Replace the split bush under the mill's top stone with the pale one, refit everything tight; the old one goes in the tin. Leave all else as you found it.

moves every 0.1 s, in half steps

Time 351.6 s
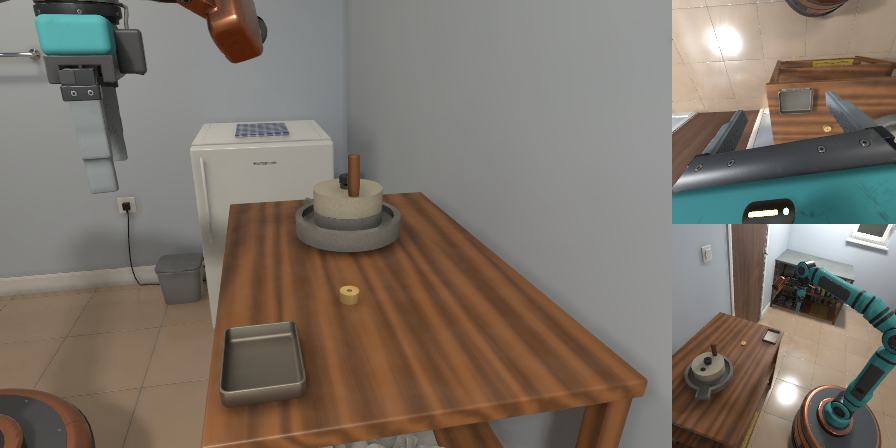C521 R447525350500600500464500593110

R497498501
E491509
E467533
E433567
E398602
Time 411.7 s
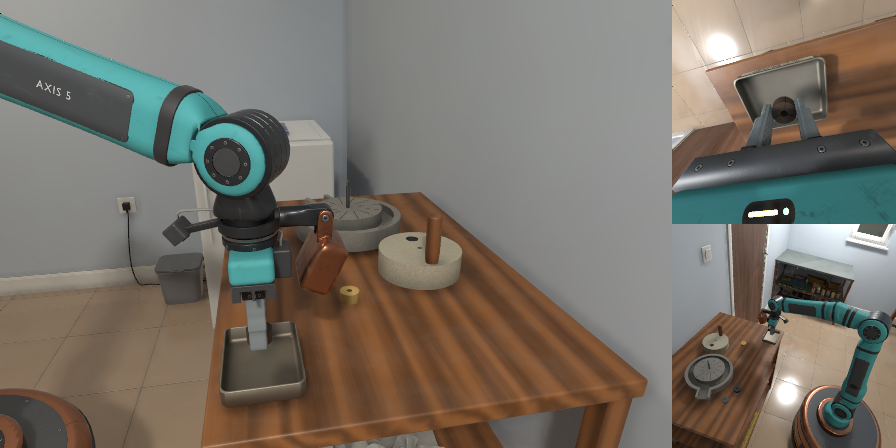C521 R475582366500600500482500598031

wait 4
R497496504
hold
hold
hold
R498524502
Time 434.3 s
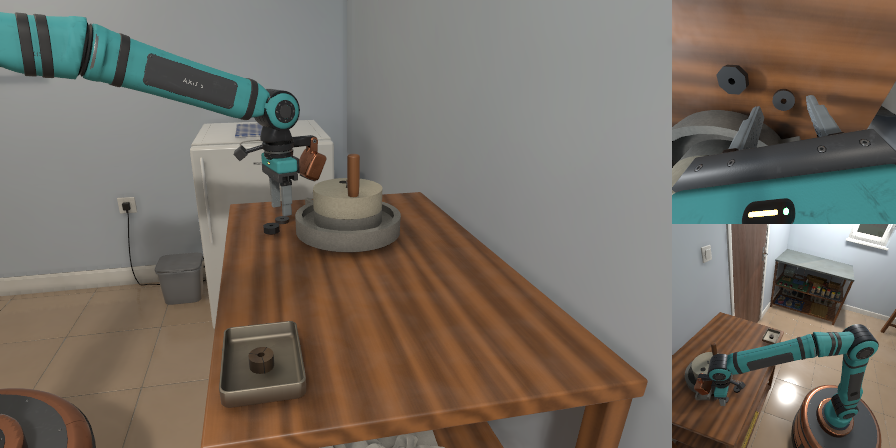C521 R465587497500600500452500588061

hold
hold
R498512499
R500526500
R501534498
R499530497
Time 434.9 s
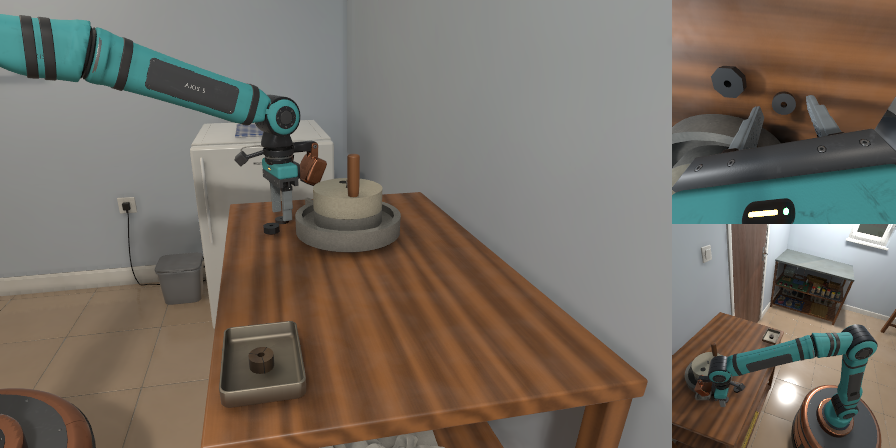C521 R465591498500600500452500588061

R499516497
hold
hold
hold
R498498499500500500460
R498498499500500500460
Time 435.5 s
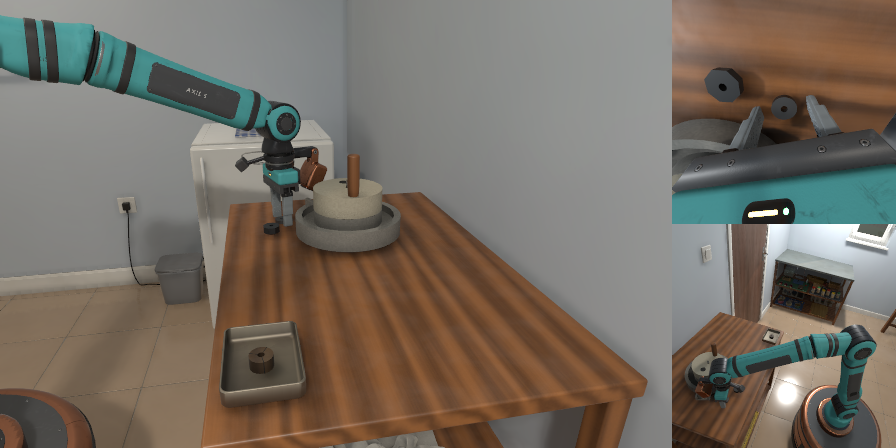C521 R465594497500600500452500588054

R498498499500500500460
R499496497500500500467
hold
hold
R499494497
R498488499
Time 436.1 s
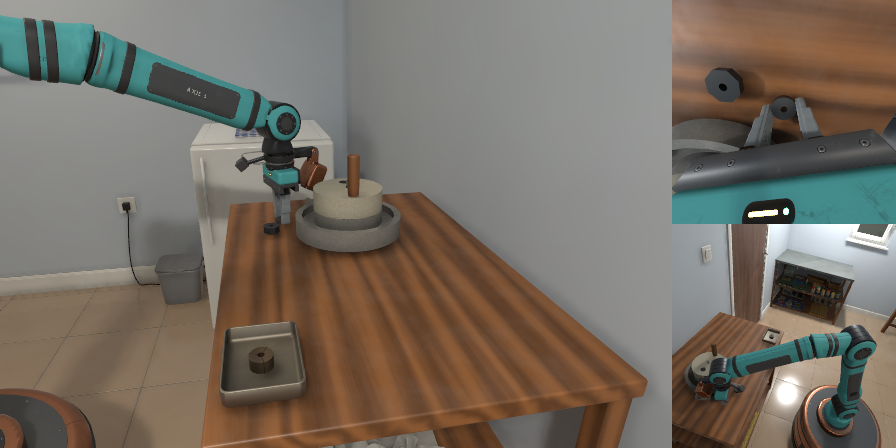C521 R465594497500600500452500588032

R499468497500498500500
R502438496500492500500
R508408493501486498500
R517386491500480500500
R531382483500474500500
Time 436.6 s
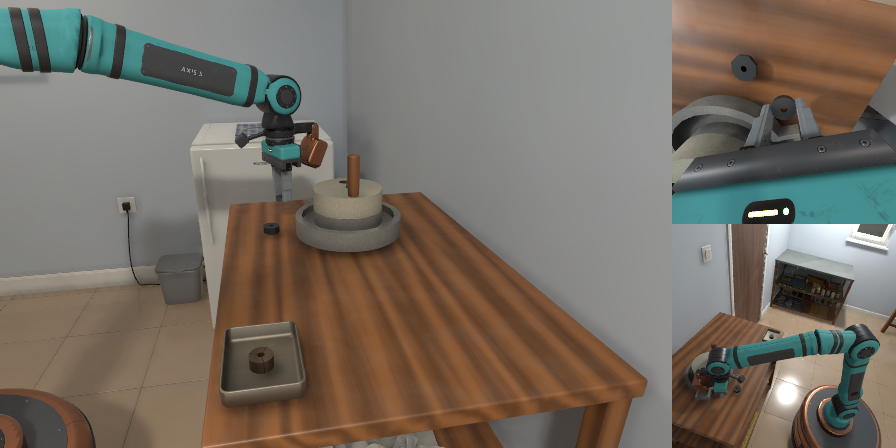C521 R466580497500600500446500584032

R547386478500468500500
R565398470500464500500
R580410463500464500500
R594428457500464500500
R604448451500464500500
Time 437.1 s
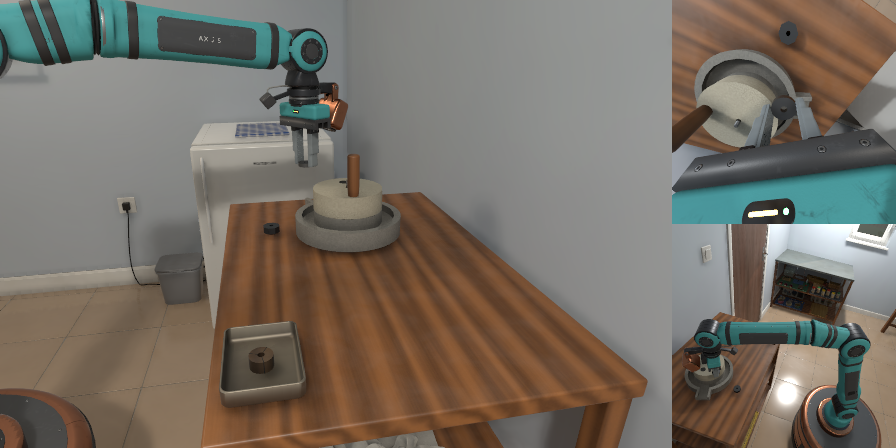C521 R483557489500600500424500565032

R610468449500466500500
R609488448500472500500
R592508456500478500500
R560530470499486498500
R527534486499490498500
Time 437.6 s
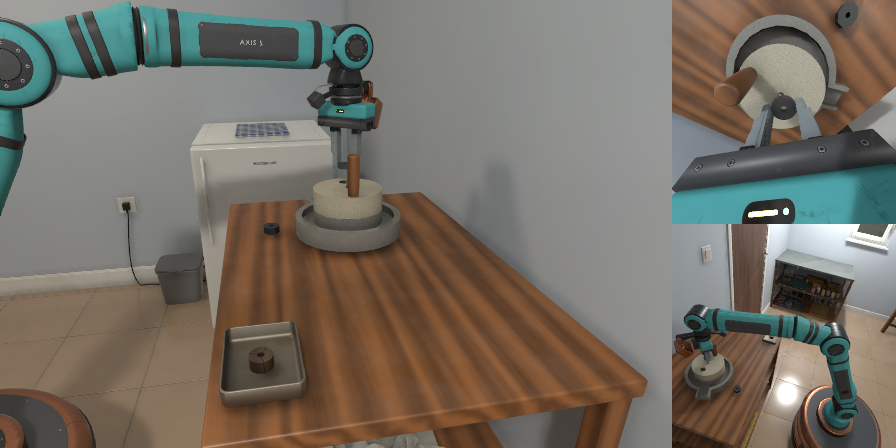C521 R503558480500600500413500550032

R506522494
R501506497
hold
hold
R500510500
R498520501
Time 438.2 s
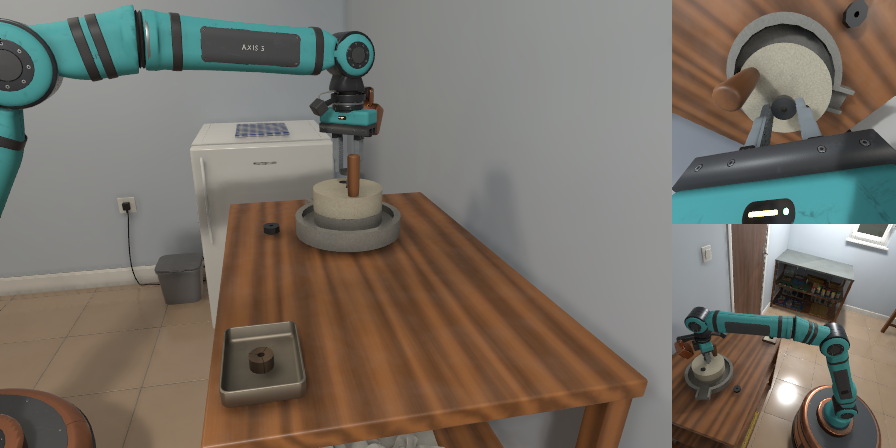C521 R504560480500600500413500549032

R498526501
R497524499
R499522498
R499524498
R499516498
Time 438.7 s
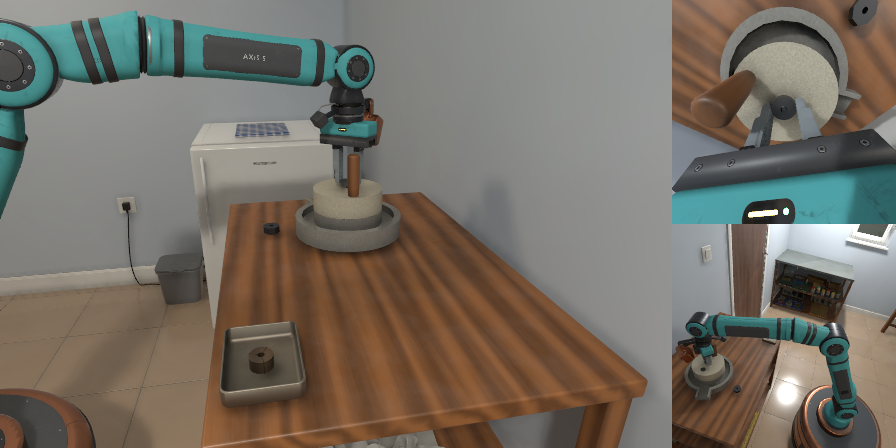C521 R504566480500600500413500549032

R497508499
hold
hold
hold
R499498498500500500515
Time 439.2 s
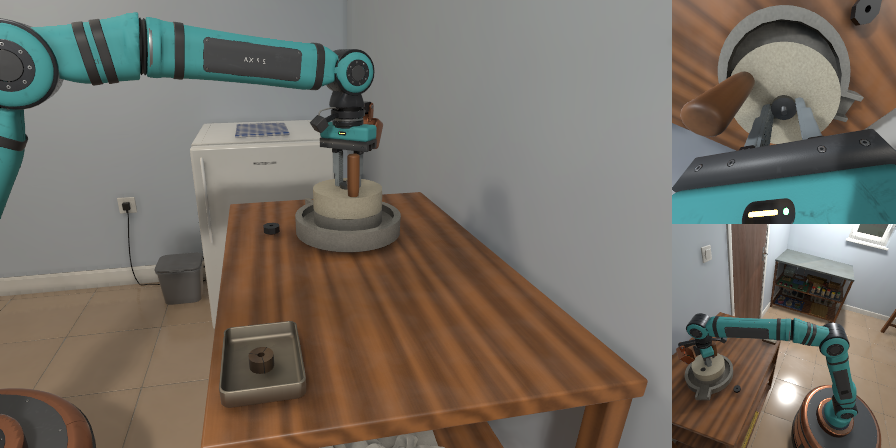C521 R504567480500600500413500549032

hold
hold
hold
R497486499
R497470499
R484452500500486500500
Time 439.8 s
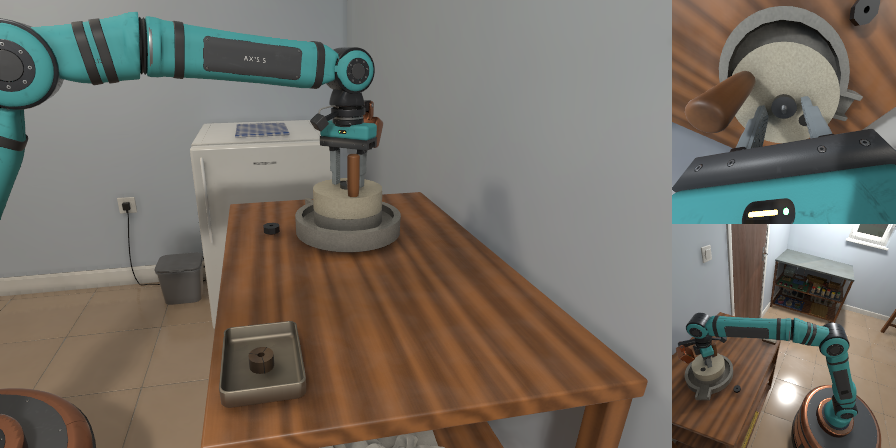C521 R504566480500600500413500549047

R461442499500460500503
R433450497500432500505
R417474496500412500500
R413500496500404500500
R415514498500398500500
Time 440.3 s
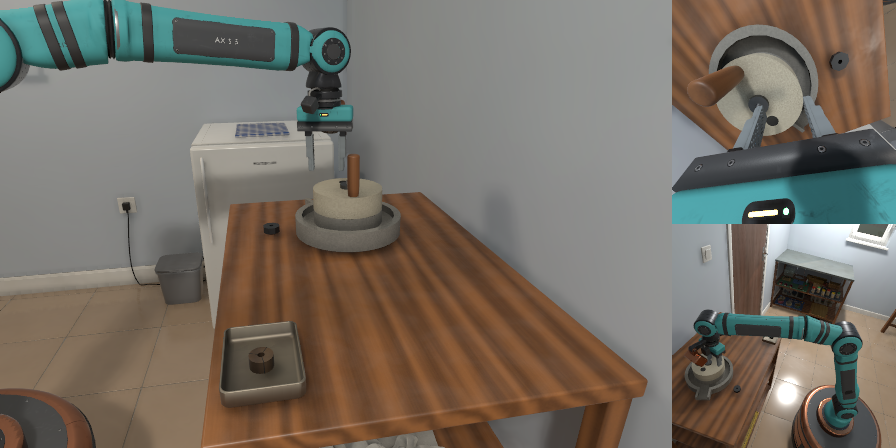C521 R491558480500600500400500501052

R416520499500398500505
R415524497500398502500
R415536498499400502500
R411548498499404502500
R416568496500424500500
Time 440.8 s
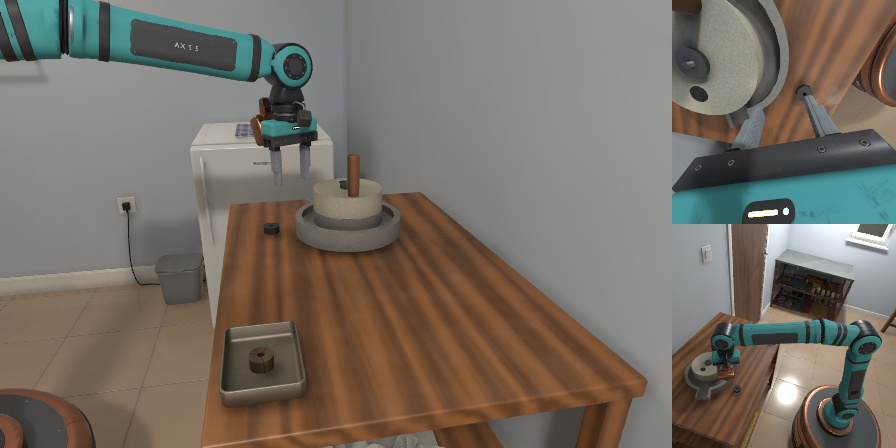C521 R472566480500600500429500430057

R428584496500454500500
R449590497501480502503
R470578499
R486552497
R493524497500502500500
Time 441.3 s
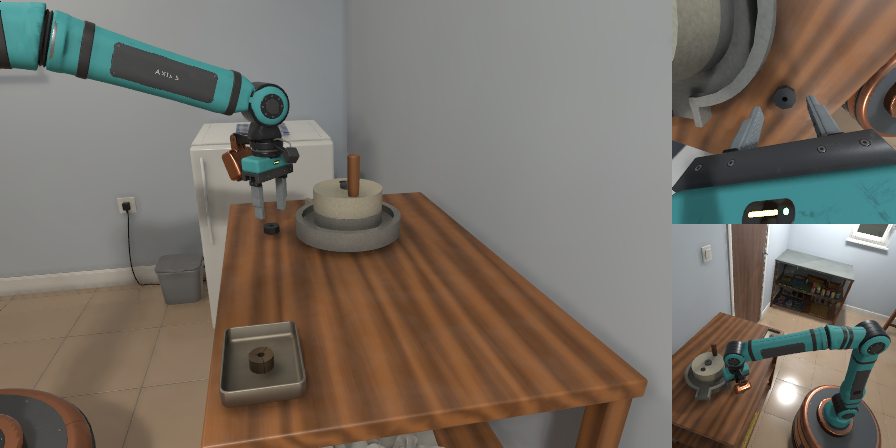C521 R461584479500600500445500416060

hold
R499498498
hold
hold
hold
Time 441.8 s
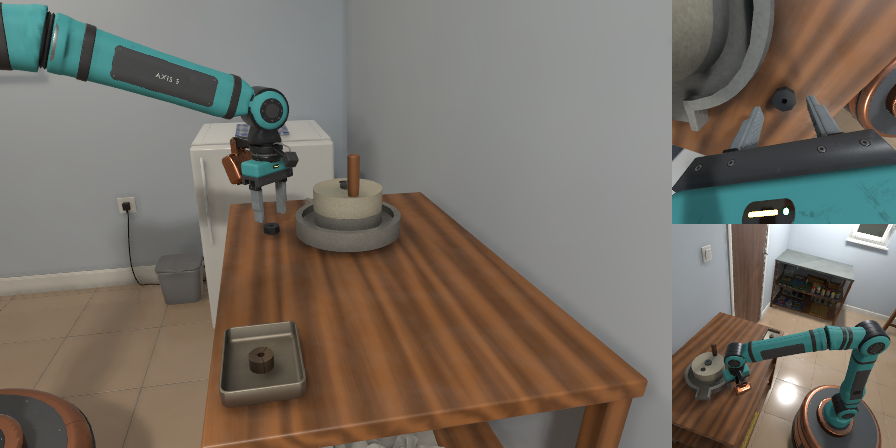C521 R461585479500600500445500417060

hold
R497514499
R497532499
R499542498
R499538498
R499522498
